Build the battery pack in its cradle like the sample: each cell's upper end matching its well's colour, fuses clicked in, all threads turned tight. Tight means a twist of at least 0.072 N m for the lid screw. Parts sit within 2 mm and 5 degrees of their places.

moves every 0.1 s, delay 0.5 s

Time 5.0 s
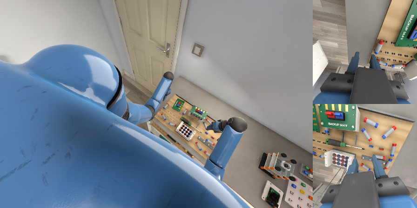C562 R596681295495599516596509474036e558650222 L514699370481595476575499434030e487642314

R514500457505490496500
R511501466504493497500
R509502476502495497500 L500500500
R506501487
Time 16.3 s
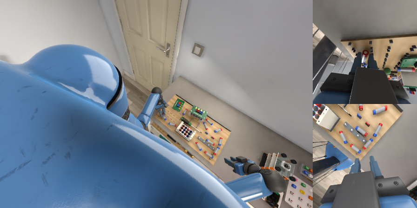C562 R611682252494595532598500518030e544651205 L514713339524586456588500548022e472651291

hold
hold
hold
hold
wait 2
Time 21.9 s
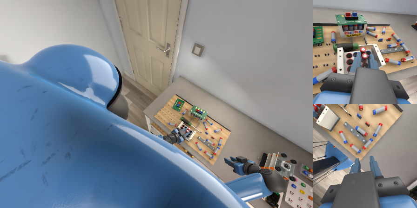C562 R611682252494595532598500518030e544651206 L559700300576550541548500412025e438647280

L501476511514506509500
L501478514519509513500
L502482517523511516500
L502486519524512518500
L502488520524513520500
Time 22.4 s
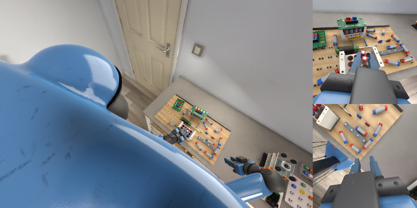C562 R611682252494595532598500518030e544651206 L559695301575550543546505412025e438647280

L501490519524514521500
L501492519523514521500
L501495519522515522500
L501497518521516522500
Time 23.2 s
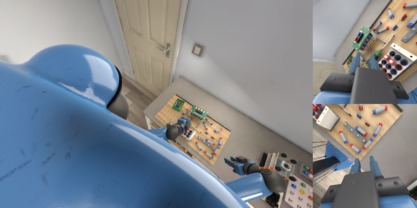C562 R611682252494595532598500518030e544651206 L560682316564556552493572431030e442648276

L501508517515520524500
L500509516514520524500
L501510516513521524500
L501513515511522524500
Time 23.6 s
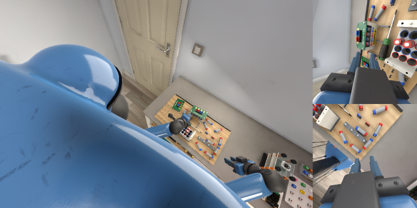C562 R611682252494595532598500518030e544651206 L561682324557563553451578460030e449650274

L501514515510523523500
L500515515509524523500
L500517515507524522500
L500519514505524521500
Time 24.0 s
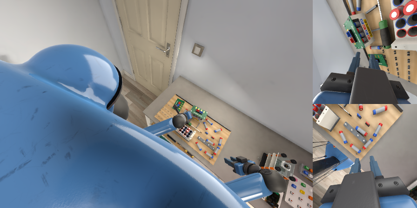C562 R611682252494595532598500518030e544651205 L561686331549570552419559496030e456651275

L500521512504522518500
L500521509503517514500
L500518506502511509500
L499515503501506505500
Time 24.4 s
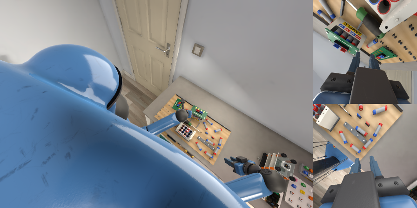C562 R611682252494595532598500518030e544651206 L561693338540579546409526534030e464652277

L499508501
hold
L500500499500500500500
hold
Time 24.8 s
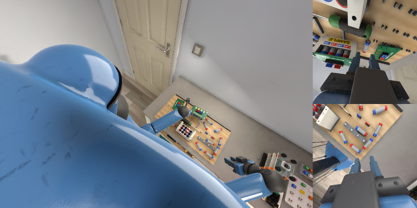C562 R611682252494595532598500518030e543651205 L562702343532586540420502560030e472652281

hold
L500499500
L500502500
L500508500
L500513500499501500500
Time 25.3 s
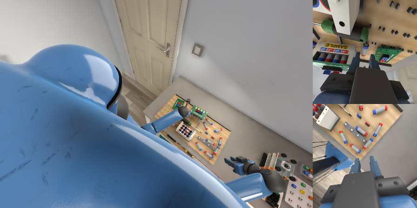C562 R611682252494595532598500518030e544651206 L561705344531587539422499563030e473651282

L500517500
L500515500
L499511500
L500506499
hold
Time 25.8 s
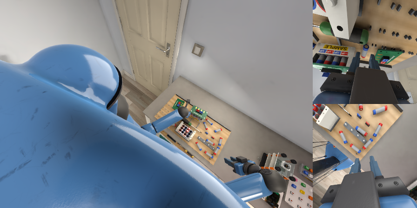C562 R611682252494595532598500518030e544651206 L562708344531587539422500563030e474651282

L500500500
L500500500500500500470
hold
hold
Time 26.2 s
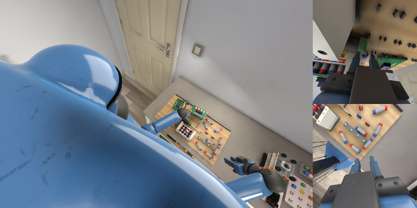C562 R611682252494595532598500518030e544651205 L561714343531587538423500563030e474651282

hold
hold
hold
hold
hold
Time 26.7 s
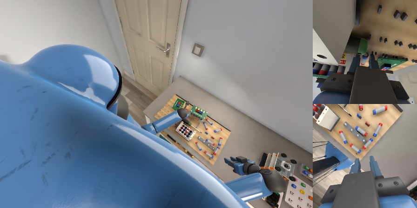C562 R611682252494595532598500518030e544651205 L562714343531587538423500563021e474651282

L500490500
L500479498499499499500
L500469494495496496500
L501464490491493493500
L502462484485490490500
L503464478480488488500
L504467474475486487500
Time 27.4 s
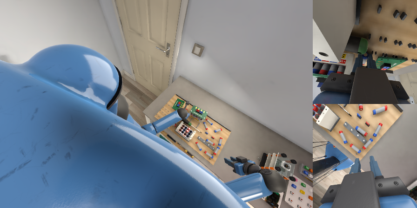C562 R611682252494595532598500518030e544652205 L562712343531587538423500563017e474651282

L505470471472486488500
L504476469469487492500
L503481468468489495500
L503485469467491498500
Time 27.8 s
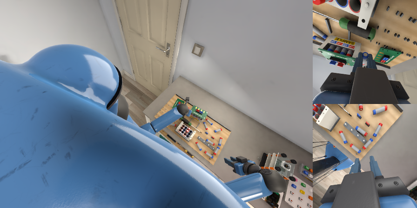C562 R611682252494595532598500518030e544651206 L562697339537588530417516554017e472652281

L503489469466492501500
L501495469466494505500
L500500471466497509500
L500503472467499511500
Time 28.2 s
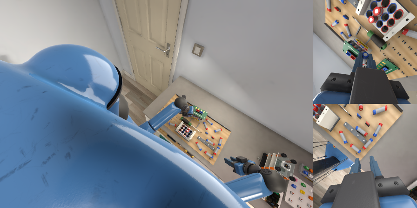C562 R611682252494595532598500518030e544651206 L564684326548588502414547522017e471652281

L500505475469499513500
L499507478471500514500
L498508481474501514500
L498507485480502511500
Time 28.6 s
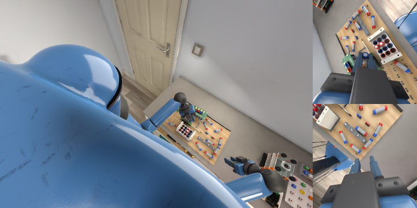C562 R611682252494595532598500518030e544651206 L565679312549580465413547487017e475651284

L499506490487501508500
L500503496494500504500
L500501499498500501500
hold
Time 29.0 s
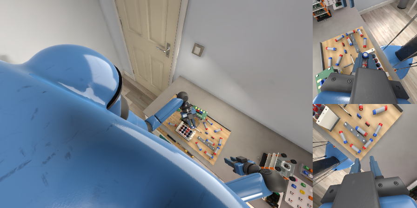C562 R611682252494595532598500518030e544651205 L564682301535563431407519469017e482650291

hold
L499508500
L499516500
L500519500
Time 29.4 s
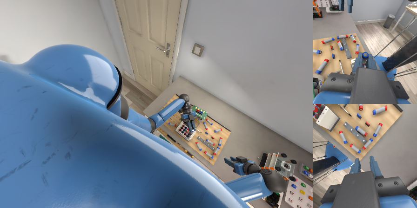C562 R611682252494595532598500518030e543651205 L564684296527550418405500469017e486648294

L500519500501500500500
L500515500
L500509500
L500504500
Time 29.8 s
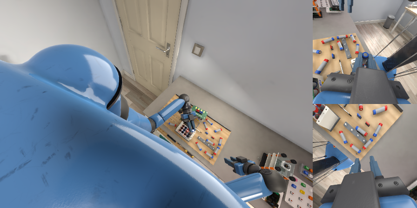C562 R611682252494595532598500518030e544652206 L564686296527550418405500469017e487648294

hold
L499500500
hold
hold
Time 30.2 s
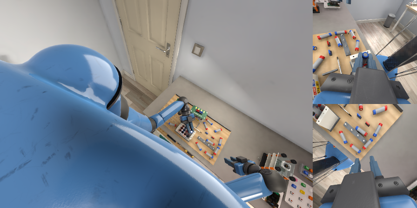C562 R611682252494595532598500518030e544651205 L564694296527550418405500469017e488648295

hold
L500501500
L500503500500500500510
L500502500500501500508
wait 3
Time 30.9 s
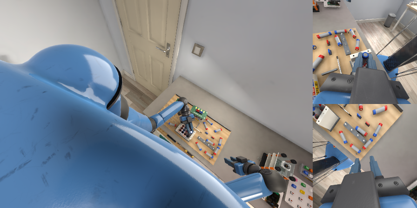C562 R611682252494595532598500518030e544651206 L564695296527550418405500469017e487648295

hold
hold
hold
hold
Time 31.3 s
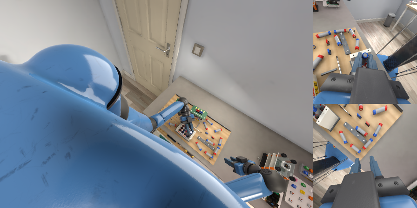C562 R611682252494595532598500518030e544651205 L564696296526550418405500470026e488648295

R494507503494495498500 L495496504502497501500
R487515507488490495500 L488491510505494502505
R481522510483485492500 L479490518508491503500
R477526512480481490500 L471490525511487505500
R477527514478478488500 L464491530512483507500
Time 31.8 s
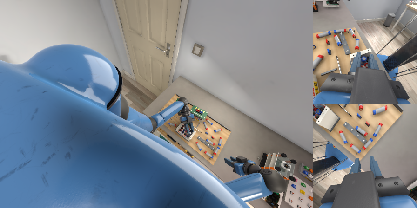C562 R611682252494595532598500518030e544651205 L564696296526550418405500470025e488648295

R478527514478476487500 L460493534513480509500
R480524513479476487500 L459493535512478510500
R483521512481478487500 L459493536510476511500
R487516510486482489500 L458493536509475512500
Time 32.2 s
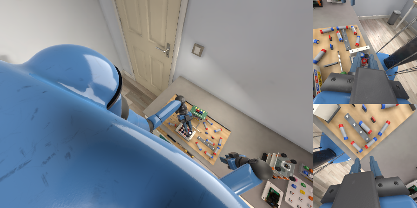C562 R606688255497599515595498531030e542651204 L559693301532557424408500462026e482650292

R491512508490486492500 L457493536508475512500
R495506504495492496500 L456492536507474512500
L456492536506474512500
L458493534505475512500
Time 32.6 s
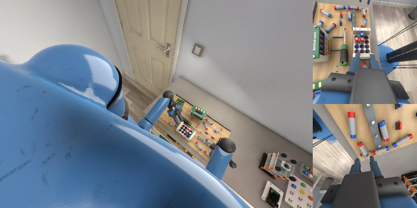C562 R597700260517597484577497564030e545651202 L542689315543574448423499436030e470652282

L461494531505476511500
L468494526504481509500
L476496519502486506500
L487498511501492504500
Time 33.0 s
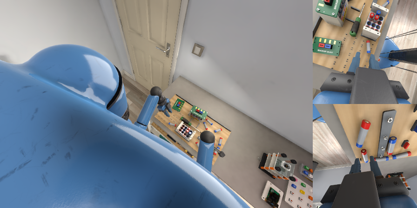C562 R592706264534590474562500579030e547652203 L523685331544586475454498411030e466652275

R500500500
hold
hold
R500505500
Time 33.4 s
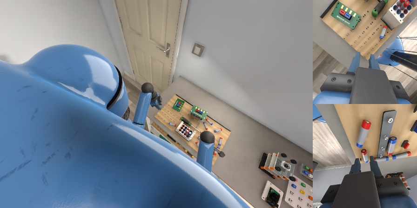C562 R592705264534590474562500579030e547652203 L506682345535594495487500401030e466652274

R500511500
R500516500500501500500
R500517500
R500514500
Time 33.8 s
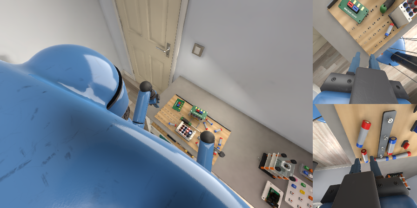C562 R592706264534591474562500579030e547652203 L503682347532595498494500400030e467652275

R499509500
hold
hold
R500500500500500500470
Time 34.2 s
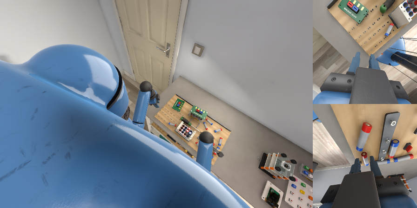C562 R592710264533590474562500578030e547652204 L503682347532595498494500400030e467652275

hold
hold
hold
hold
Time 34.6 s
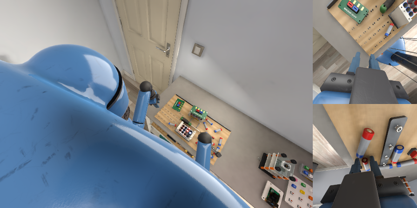C562 R592714264533590474562500578030e547652204 L503682347532595498494500400030e467652275

hold
hold
hold
R498490503503500501500
R496480507507499503500
